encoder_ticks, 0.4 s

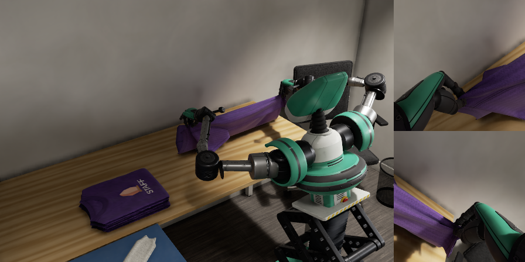R joints -15 120 28 106 59 -31 65, 660 -320 209, 43 0 -91, 91 0 43, 0, tips 16 38 125, 23 53 126, 2 50 126, -12 47 122, -27 49 110. L joints 109 67 -83 105 51 -54 49, 671 283 210, 42 1 -91, -91 2 -42, 2, tips 17 -35 125, 22 -52 126, 9 -51 126, -12 -47 122, -28 -87 110. Torso joints 145. Base. Camera -885 1182 1209, 74 -44 -50, -53 -85 -4
1880,3415,2368,3257,2721,1693,2786,0,16,38,125,23,53,126,2,50,126,-12,47,122,-27,49,110,3287,2807,1105,3246,2626,1439,2607,2,17,-35,125,22,-52,126,9,-51,126,-12,-47,122,-28,-87,110,145,0,0,2048

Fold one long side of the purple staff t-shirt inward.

1868,3313,2357,3354,2540,1655,2878,0,21,76,105,18,27,114,5,39,119,-12,47,122,-27,49,110,3226,2881,1095,3349,2519,1480,2697,0,20,-73,105,18,-28,115,5,-38,119,-12,-47,122,-28,-89,110,145,0,0,2048
